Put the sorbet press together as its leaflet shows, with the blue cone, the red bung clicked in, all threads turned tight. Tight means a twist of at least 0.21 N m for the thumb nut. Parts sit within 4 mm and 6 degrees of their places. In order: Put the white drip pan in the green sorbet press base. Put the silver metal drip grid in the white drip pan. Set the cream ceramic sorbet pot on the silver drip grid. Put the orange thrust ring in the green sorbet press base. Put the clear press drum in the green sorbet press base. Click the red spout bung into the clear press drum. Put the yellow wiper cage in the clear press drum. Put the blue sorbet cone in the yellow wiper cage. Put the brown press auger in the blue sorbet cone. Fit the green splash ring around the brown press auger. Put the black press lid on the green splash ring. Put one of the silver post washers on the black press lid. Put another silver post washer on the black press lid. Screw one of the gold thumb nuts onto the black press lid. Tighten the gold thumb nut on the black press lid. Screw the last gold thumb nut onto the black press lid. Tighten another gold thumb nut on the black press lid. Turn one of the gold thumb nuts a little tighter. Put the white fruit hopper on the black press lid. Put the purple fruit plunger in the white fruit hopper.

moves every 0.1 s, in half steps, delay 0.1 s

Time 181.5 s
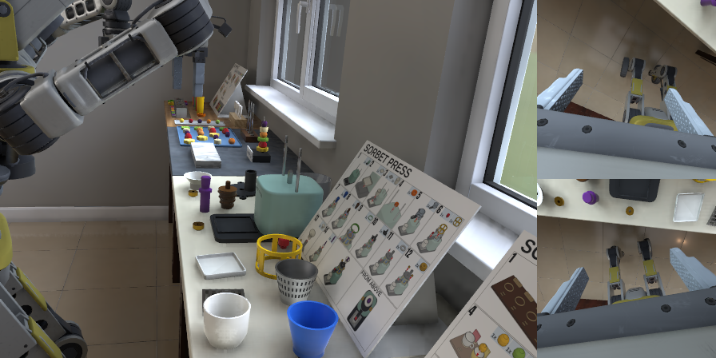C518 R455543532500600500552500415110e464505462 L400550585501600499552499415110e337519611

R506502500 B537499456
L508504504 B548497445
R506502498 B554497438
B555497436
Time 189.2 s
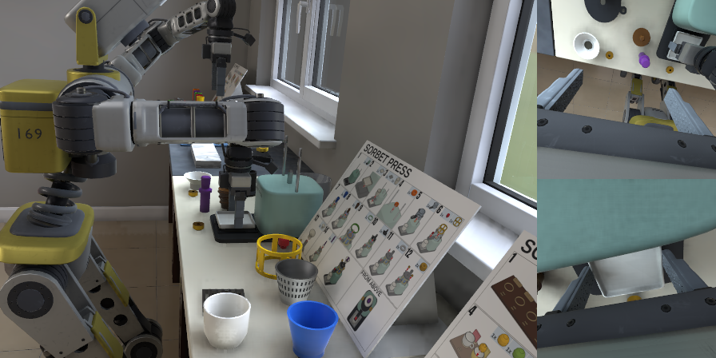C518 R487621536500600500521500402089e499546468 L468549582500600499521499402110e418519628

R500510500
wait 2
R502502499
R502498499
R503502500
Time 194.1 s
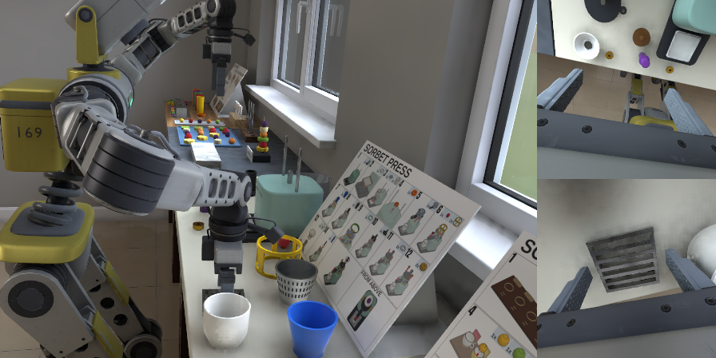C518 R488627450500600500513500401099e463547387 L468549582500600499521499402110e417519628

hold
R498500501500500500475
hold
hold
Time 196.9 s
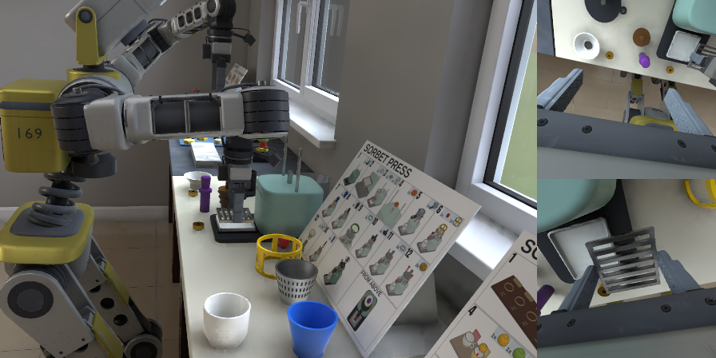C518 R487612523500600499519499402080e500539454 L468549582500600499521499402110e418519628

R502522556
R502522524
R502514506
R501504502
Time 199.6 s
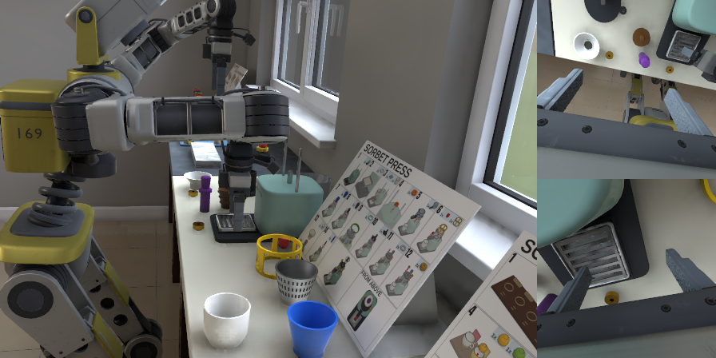C518 R488616520500600501514501401100e500540452 L468549582500600499521499402110e418519628

R505488400497514500500
R505488400497514500500
R505490400498514501500
R505490400500512500500e455492400
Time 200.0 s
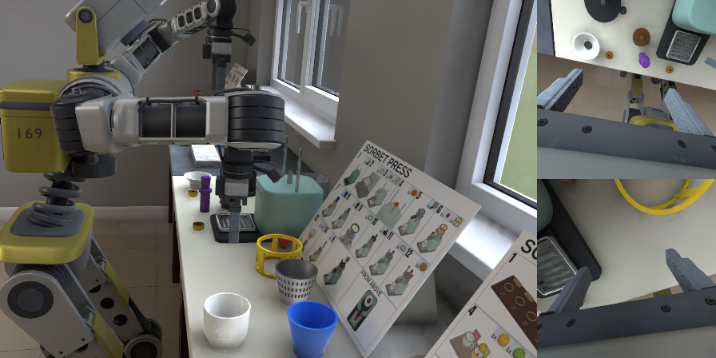C518 R489614498500600500503500400100e496538429 L468549582500600499521499402110e418519628

R503488401500512500500
R503488401498514501500
R503488398498514501500
R505488400498512501500
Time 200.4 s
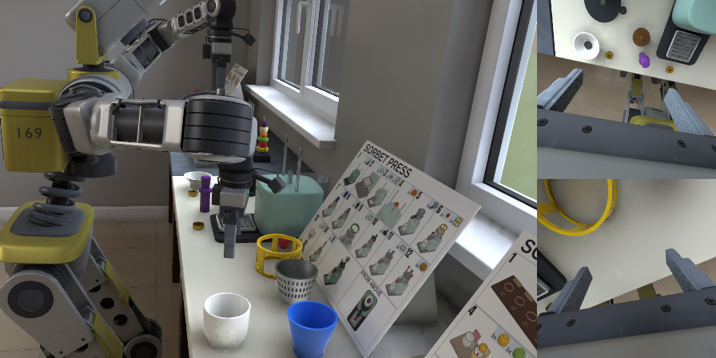C518 R489611476500600501493501400100e484537406 L468549582500600499521499402110e417519628

R503488401497512500500
R503490401497514500500
R505488400498514501500
R506488398498514501500
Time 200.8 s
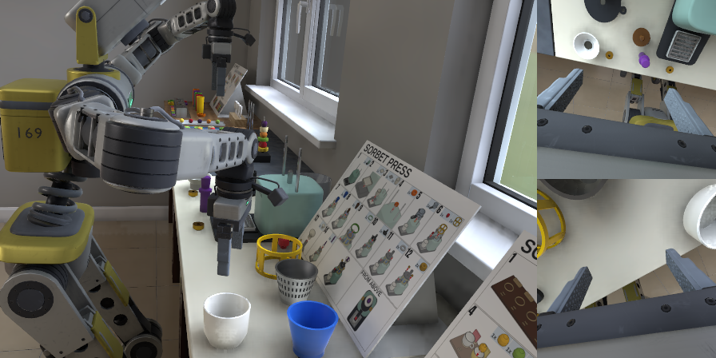C518 R490609454500600501483501401100e463543387 L468549582500600499521499402110e418519628

R505488400497514500500
R504488402499512498500
R505492410499512498500e423536486
R504504439
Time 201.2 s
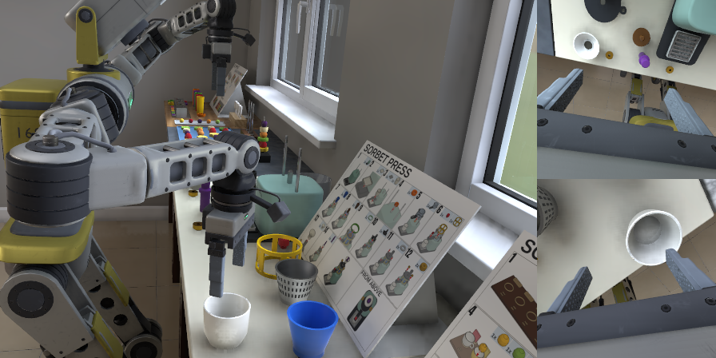C518 R490606432500600501473501404100e441550379 L468549582500600499521499402110e418519628

R504516473498504501500
R502514490
hold
hold
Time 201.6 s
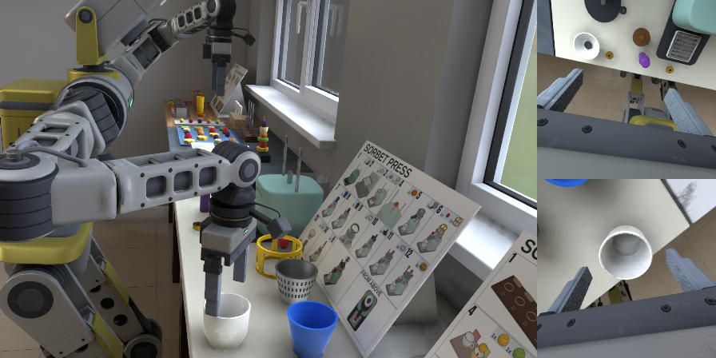C518 R491608423500600501469500405100e434553378 L468549582500600499521499402110e418519628

hold
R501508502
R501520502
R503532500499498498500
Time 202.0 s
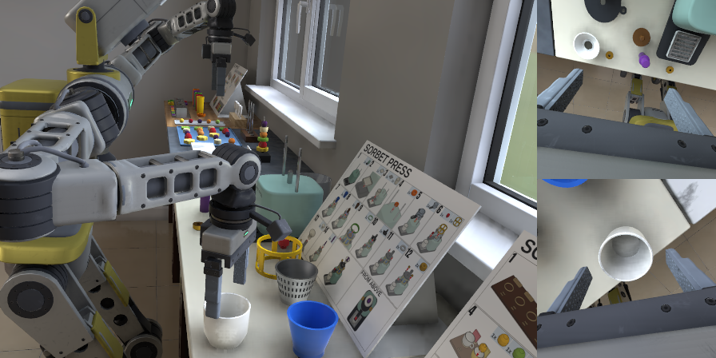C518 R491609423500600500469500405100e435553378 L468549582500600499521499402110e418519628

R503538500
R500534500
R500522500
R500510500
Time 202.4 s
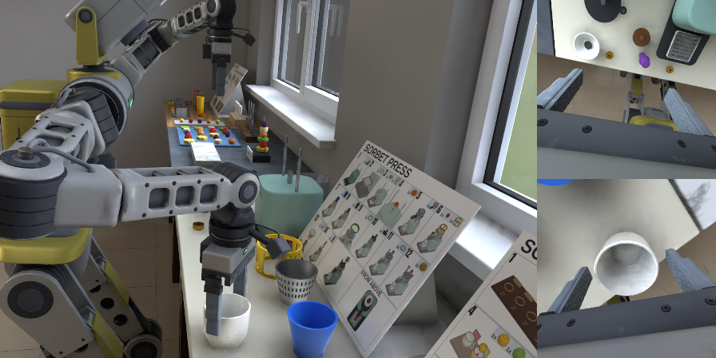C518 R491617423500600500470500405100e436553378 L468549582500600499521499402110e418519628

hold
R500500500
R500500500500500500470
hold
hold
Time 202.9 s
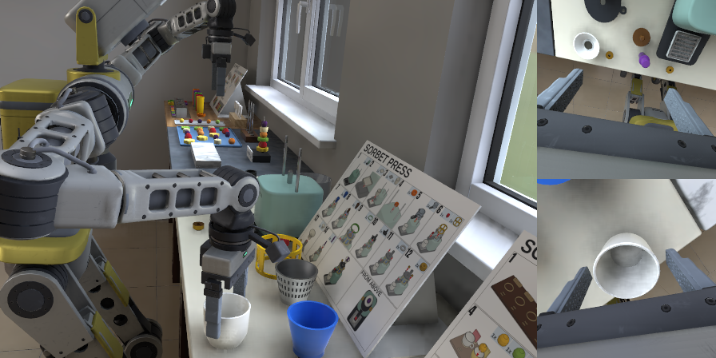C518 R491617423500600500470500405098e436552378 L468549582500600499521499402110e418519628

hold
hold
hold
R500484500500500500492
R499470508
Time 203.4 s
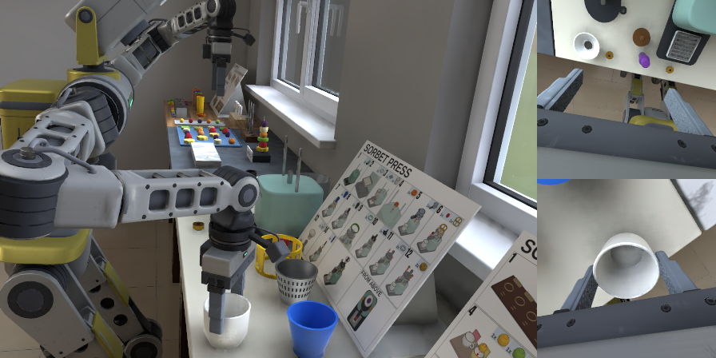C518 R491617423500600500470500405075e436552378 L468549582500600499521499402110e418519628

R498464541
R498464572
R498468591
R497470596
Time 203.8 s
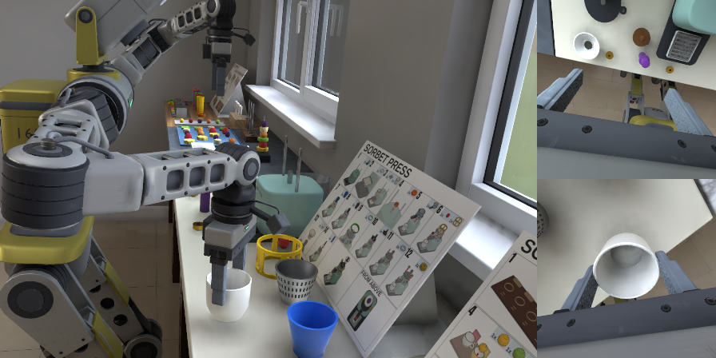C518 R491609434500600499470499405075e442550379 L468549582500600499521499402110e418519628

R494472599e593452539
R495474600e595450548
R497474599e594452562
R495480600e590456573
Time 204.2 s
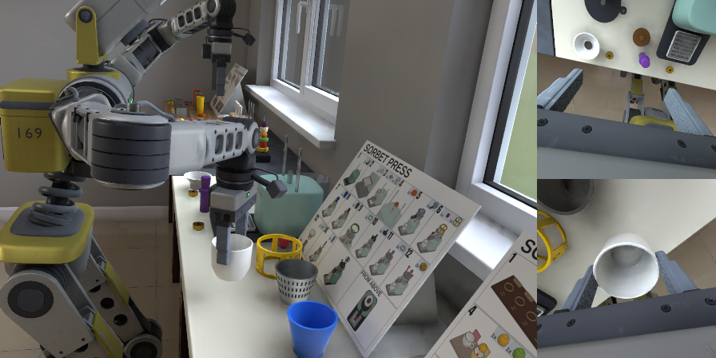C518 R490603456500600499470499405075e463540388 L468549582500600499521499402110e418519628

R498482601e584458584
R497486602
R497490602
R498494603
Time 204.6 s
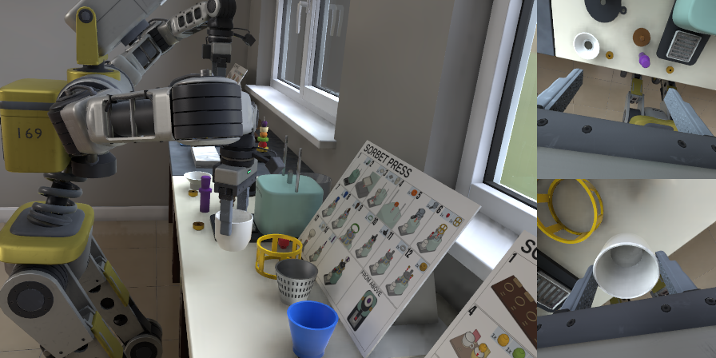C518 R489600476500600499470499405075e482531406 L468549582500600499521499402110e418519628

R498500603e551484604
R497504602503502500500e539488603
R497510602
R497512602
